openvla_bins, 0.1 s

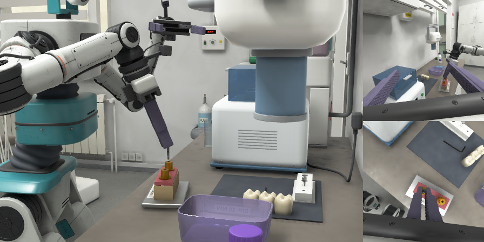R -37 48 1115, 37 89 26, 27 17 -95, 9. L 1 -290 1509, 28 23 -93, -96 -1 -29, 128. Base. Camera 1203, -1 -99 -17

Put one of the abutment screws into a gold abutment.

128 128 128 128 128 128 0 128 128 128 128 128 128 255 128 128 128
